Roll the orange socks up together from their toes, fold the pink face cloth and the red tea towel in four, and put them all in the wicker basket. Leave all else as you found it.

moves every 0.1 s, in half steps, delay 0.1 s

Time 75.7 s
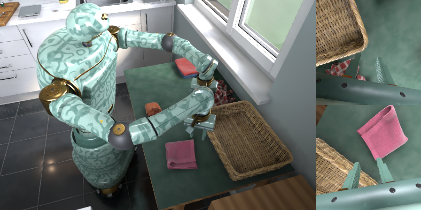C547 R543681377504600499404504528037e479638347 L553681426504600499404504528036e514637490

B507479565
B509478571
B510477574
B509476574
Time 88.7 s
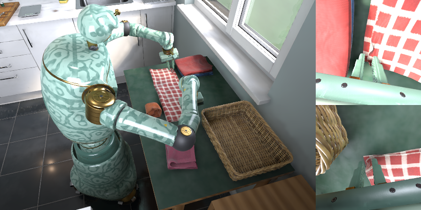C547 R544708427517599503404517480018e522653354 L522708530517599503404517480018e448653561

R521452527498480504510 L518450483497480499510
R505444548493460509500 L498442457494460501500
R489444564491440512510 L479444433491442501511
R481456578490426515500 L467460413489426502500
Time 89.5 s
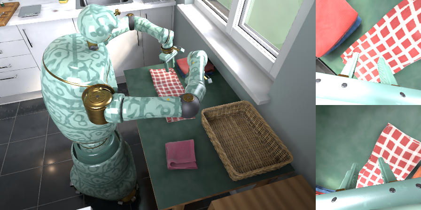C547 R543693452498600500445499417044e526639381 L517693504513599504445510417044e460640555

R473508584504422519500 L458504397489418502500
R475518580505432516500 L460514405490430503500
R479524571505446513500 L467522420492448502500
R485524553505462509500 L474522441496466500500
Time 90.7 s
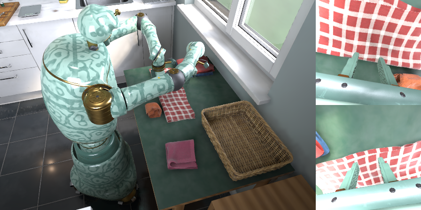C547 R536699479480598496521500402044e516640416 L504698473509600502521500402044e476634539

R493548504 L492544498
R495552503 L489548497
R497546502 L492542498
R497532502 L495528499
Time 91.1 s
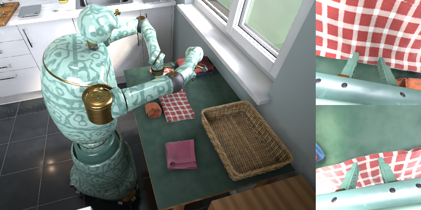C547 R535707480480598496521500402044e515644417 L503706472508600502521500402044e476639539

R497518502500500500500 L497516499
R497514499 L498512501
R498510501501500502490 L499508503501500502490
R498508501 L499504503
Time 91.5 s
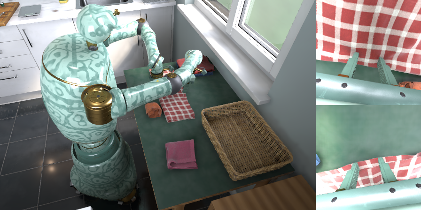C547 R535711480480598496520500402044e514646418 L502710472509600501521499402044e476642539

R500506500498500501496
L499504503500500500497
R498504501
hold
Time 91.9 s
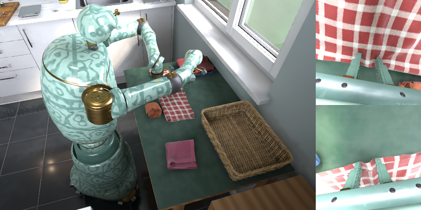C547 R535711480480598495520500402032e514646418 L502710472509600501521499402032e476641539

R500500500 L500500500
hold
hold
hold
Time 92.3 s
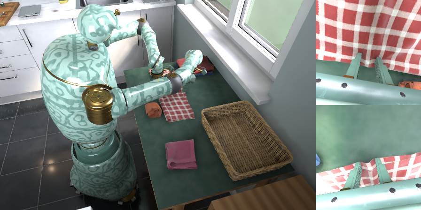C547 R535711480480598495520500402032e514646418 L502710472508600501521500402032e476641539

hold
R500502500500500500490 L500502500500500500490
R500504500500500500490 L500504500500500500490
R500506500500500500490 L500506500500500500490
R500508500500500500490 L500506500500500500490
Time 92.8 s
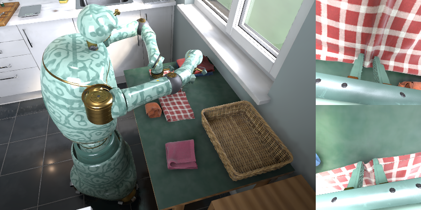C547 R535711480480598496520500402014e514646418 L503710472509600501521500402013e476641539

R499508498500500500493 L500506500500500500493
R499508498500500500493 L500506500500500500493
L500506500500500500494
hold
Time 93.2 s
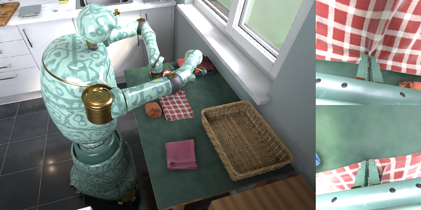C547 R535711480480598496520500402005e514647418 L503710472509600502521500402006e476641539

hold
hold
L500508500498500501490
hold
hold
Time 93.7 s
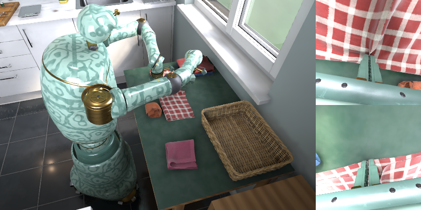C547 R535711480480598496520500402005e514647418 L502709472508600501520499402002e476641539

R499498498 L501500502
R499484498 L499488503
R497456499499500498495 L499464503
R496430500501500497500 L498438501
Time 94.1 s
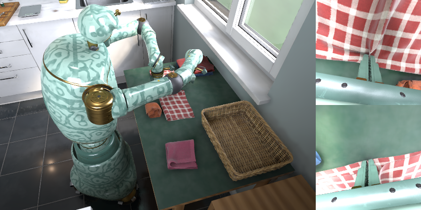C547 R535709480480598495520500402003e515646417 L502708472508600501520499402002e476641539

R496410500501500495500 L497416499502500499500
R499398498502502492500 L500402500
R501388497501506490500 L504390502502504499500
R504384495503508489500 L506386506501508497500e480432505
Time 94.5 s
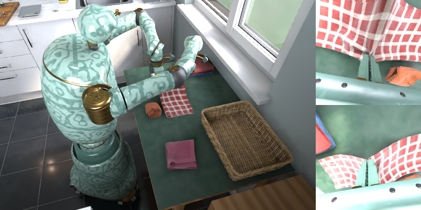C547 R534688480485599497519500402002e517634414 L502688473509600501520499402002e474627540

R509384492503514489500 L511384510501514495500
R514390489503520489500 L515390514503520494500
R521398485504530486500 L527400519506530490500
R528414481507538484500 L538416524506538487500
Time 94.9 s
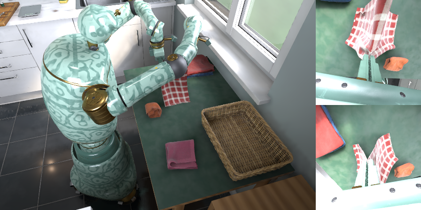C547 R538661477496600501502501400002e516616409 L506661476515599501503501400002e468610541

R538428478509546481500 L551430530509548483500
R545438474511554479500 L562440533511554479500
R546444472514556480500 L566446533515556477500e505528509
R548448471516556479500 L568448532516556476500
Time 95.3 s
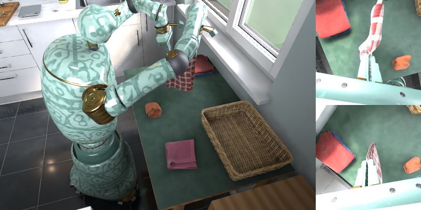C547 R546648473510599507470510405002e516610403 L517648482527596500470508405002e467610543

R547454474518556480500 L577454531517556478500
R548460479521556481500 L586460528521554481500
R550464482524554481500 L595466527524554479500
R550468482525554480500e512508477 L600470524526554478500
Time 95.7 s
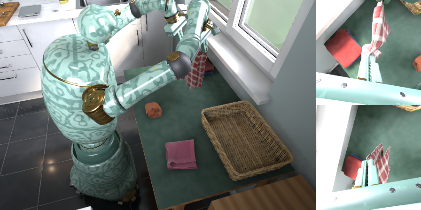C547 R557638468529595513437529428002e518606395 L535638488541591499437527428002e470617542

R551470484525554480500 L604472522529554478500
R551472484527552482500 L603472520529552478500
R550476487529548483500 L603476518527548479500
R548480490528544484500 L600480515528544481500
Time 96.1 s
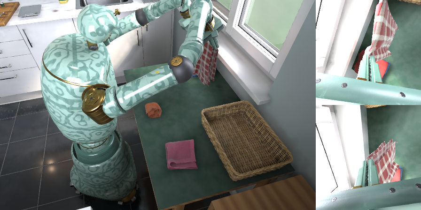C547 R569632464548586515421550466002e519608391 L557632494553585497420549465002e478624533

R536486495522534487500 L580488509523534484500
R522490498515520491500 L551492504516520488500
R509494499507510496500 L524496502509510492500
hold
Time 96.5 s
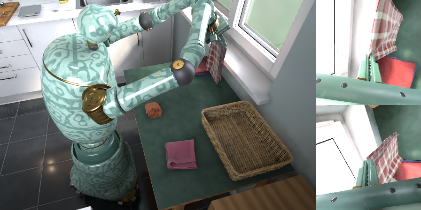C547 R576629463559579516421560492002e520610390 L572630496560580497420560492002e484626523

L500498496
hold
L499498498
hold
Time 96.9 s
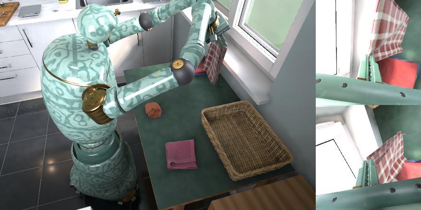C547 R576629463559579516421560492002e520610390 L573629495561579497421560492002e484626523

hold
B500494501
B499481504
B498468507
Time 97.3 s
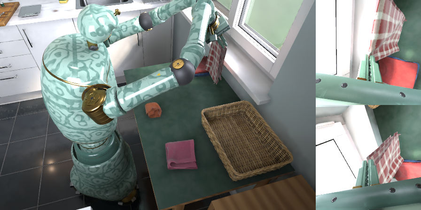C547 R576629463559580515421560491002e520610389 L573629495561579497421560491002e485626522

B498457509
B498450510
B498446511
B498446511
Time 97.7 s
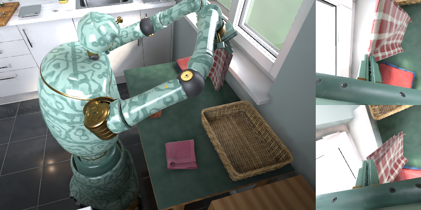C547 R580629448558580517421560489002e526610375 L576629480561579499421560489002e486626507

B498450510
B498458509
B499467507
B499481504
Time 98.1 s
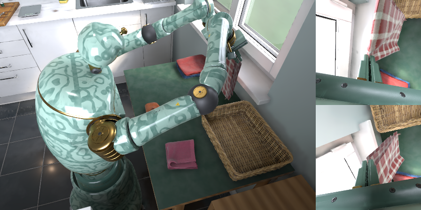C547 R585629432557580519421560487002e533610358 L580629464561579501421560487002e490626488

hold
hold
B500499500
B500497500
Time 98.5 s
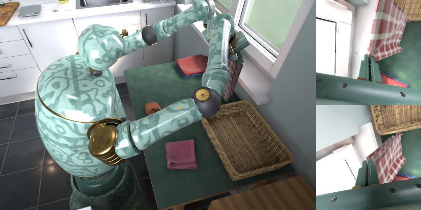C547 R585629431557580519421560486002e535610354 L580629463561579501421560486002e490626484

B500496500
B500495501
B500494502
B500494502
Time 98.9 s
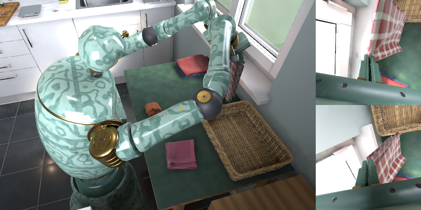C547 R586629429557580520421560486002e535610353 L581629461561579501421560486002e491626482

B499493501
B499492501
B500491502
B500491502
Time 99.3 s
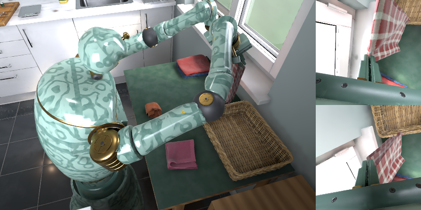C547 R587629427557580520421560486002e536610350 L581629459561579501421560486002e491626480

B500491502
B499490502
B499489502
B499489502
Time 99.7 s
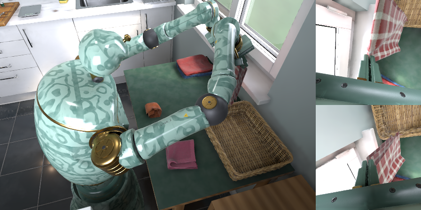C547 R588629424557580520421560485002e538610347 L582630456561579502422560485002e492626476

B500490502
B500490502
B500490502
B499490503
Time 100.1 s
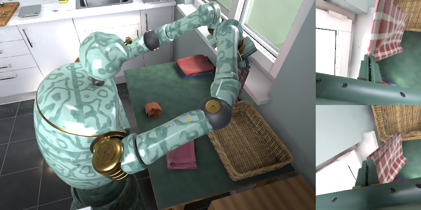C547 R589629421557580520421560485002e540610343 L583630452561579502422560485002e493626472

B499490502
B500490502
B500491502
B499492502
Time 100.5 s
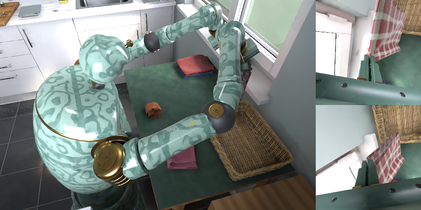C547 R590629417557580521422560484002e541610340 L584629449561579503422560484002e493626469

B499493501
B500493501
B500494501
B500495501
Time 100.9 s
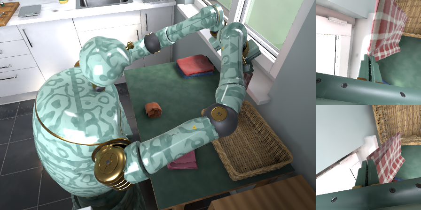C547 R591629415557580521422560484002e542610337 L585629447561579503422560484002e494626466

B500496501
B500497501
B500498501
hold
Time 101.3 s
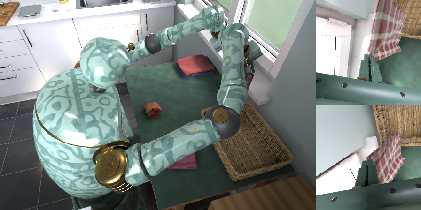C547 R591629414557580521422560484002e543610336 L585629446561579503422560484002e494626464

hold
hold
B500499500
hold
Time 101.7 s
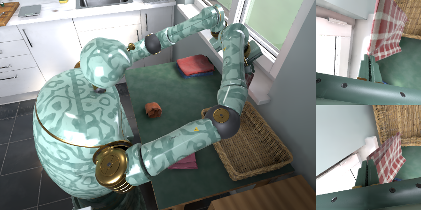C547 R591629414557580521422560484002e543610336 L585629446561579503422560484002e494626464

B500498500
hold
B500498500
B499497501
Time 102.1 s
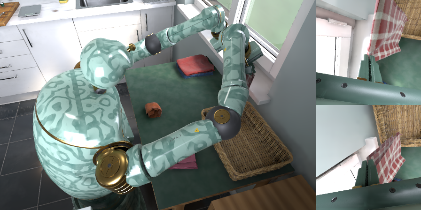C547 R592629413557580521422560484002e543610335 L585629445561579503422560484002e495626463

B499497501
B500497501
B500497500
B500496501
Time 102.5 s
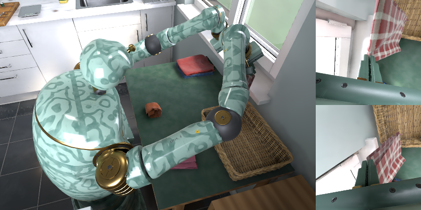C547 R592629413557580522422560484002e544610334 L585629444561579503422560484002e495626462

B500496501
B500496501
B500496501
B500495501
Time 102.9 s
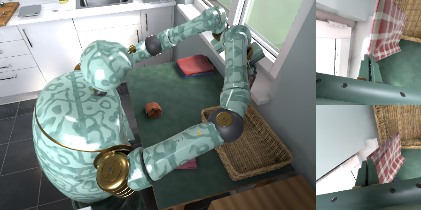C547 R592629411557580522422560483002e544610333 L586629443561579503422560483002e495626461

B500495501
B499495501
B500502500
B501508498
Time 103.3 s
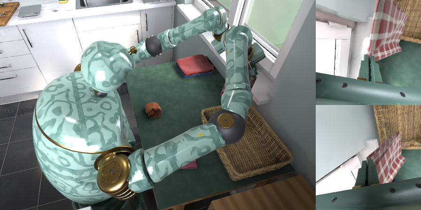C547 R593629411556580522422560483002e545610332 L586630443561579504422560483002e495626460

B501511497
hold
hold
hold
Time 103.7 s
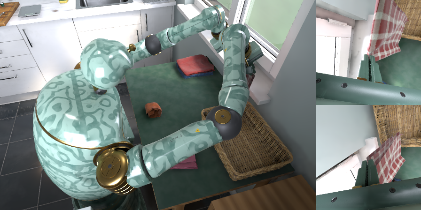C547 R592629413557580521422560484002e544610334 L585629445561579503422560484002e495626462

hold
hold
hold
hold
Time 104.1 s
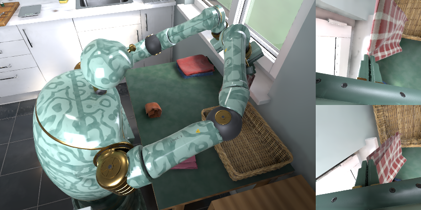C547 R592629413557580521422560484002e544610334 L585630445561579503422560484002e495626462

hold
hold
hold
hold
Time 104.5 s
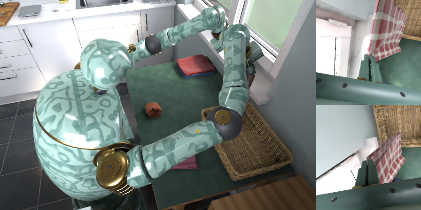C547 R592629413557580522422560484002e544610335 L585629445561579503422560484002e495626463

hold
hold
hold
hold
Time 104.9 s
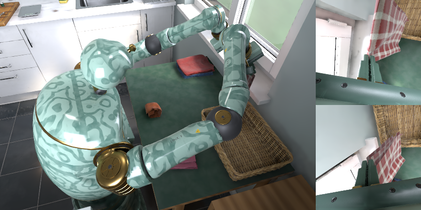C547 R592629413557580521422560484002e544610335 L585629445561579503422560484002e495626463

B500501500
B500503499
B500505499
B500505499
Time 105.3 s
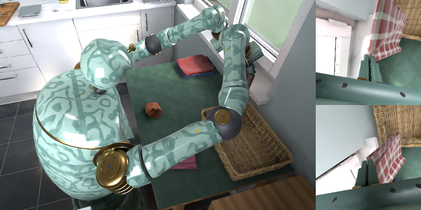C547 R592629413557580521422560484002e544610335 L585629445561579503422560484002e495626463

B500499500
hold
R506502490 L506502490
R512508486 L510508485
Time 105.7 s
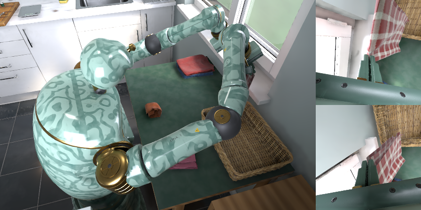C547 R592629413557580521422560484002e544610335 L586629445561579503422560484002e495626463

R522518475501498497500 L521518473501498497500
R541530452501496495500 L537528453501496495500
R554538438501496495500 L549538438501496495500
R559542435502496496500 L555542432501496495500
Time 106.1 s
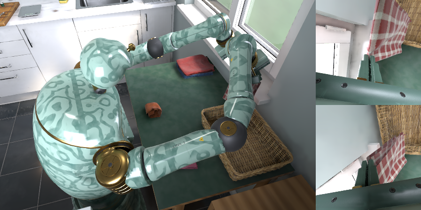C547 R599635405558578523424562483002e547614328 L592635437562578505423562482002e498627458

R557542439502496496500 L552540434501496495500
R553544436501496497500 L549542434501498495500
R538552443 L537550441502498499500
R515562454499498505500 L512562453499498505500
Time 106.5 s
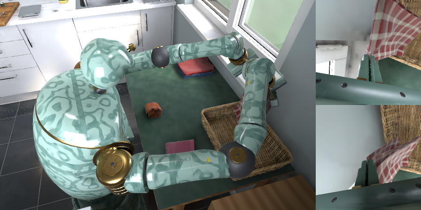C547 R611645392559577526425564481002e550623315 L603645423564577507425564481002e503629442

R485572467495498515500 L481572465496498514500
R456580477494500525500 L453580476493500523500
R435582480492500530500 L435580480492500530500
R423582480492500533500 L422582479490500534500e494544529
